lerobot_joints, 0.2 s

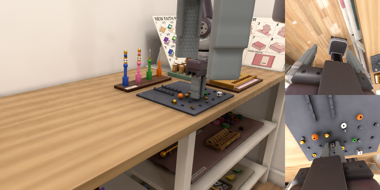R joints 35 48 46 100 -1 -14 18, 258 -328 21, 0 0 -100, -80 -60 0, 20. L joints 1 20 38 82 0 41 -1, 470 198 254, 0 0 -100, 0 -100 0, 94. Torso joints 841. Base. Camera 576 457 303, -15 -93 -33, -99 15 3
{"right_j1.pos": 35.3, "right_j2.pos": 48.1, "right_j3.pos": 46.1, "right_j4.pos": 100.1, "right_j5.pos": -0.6, "right_j6.pos": -14.3, "right_j7.pos": 18.1, "right_grip.pos": 21, "left_j1.pos": 1.3, "left_j2.pos": 19.5, "left_j3.pos": 38.3, "left_j4.pos": 81.5, "left_j5.pos": 0.0, "left_j6.pos": 40.7, "left_j7.pos": -1.4, "left_grip.pos": 100, "t1.pos": 841.0, "forward.pos": 0.0, "left.pos": 0.0, "turn_left.pos": 0.0}

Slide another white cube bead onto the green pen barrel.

{"right_j1.pos": 35.4, "right_j2.pos": 48.1, "right_j3.pos": 46.1, "right_j4.pos": 100.1, "right_j5.pos": -0.6, "right_j6.pos": -14.3, "right_j7.pos": 18.0, "right_grip.pos": 10, "left_j1.pos": 1.3, "left_j2.pos": 19.5, "left_j3.pos": 38.3, "left_j4.pos": 81.5, "left_j5.pos": 0.0, "left_j6.pos": 40.7, "left_j7.pos": -1.4, "left_grip.pos": 100, "t1.pos": 841.0, "forward.pos": 0.0, "left.pos": 0.0, "turn_left.pos": 0.0}
